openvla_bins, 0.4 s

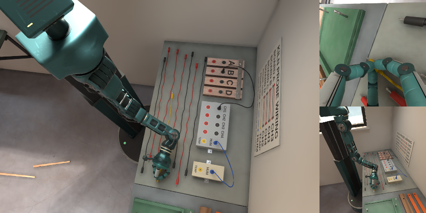R -10 376 1164, -20 88 42, 39 -32 86, 3, tips 0 -5 150, 10 6 150, -11 6 151. Base. Camera 1247, -14 -33 -93

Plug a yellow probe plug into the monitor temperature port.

170 90 106 182 182 136 41 128 128 128 128 128 128 128 128 128 128 128 128
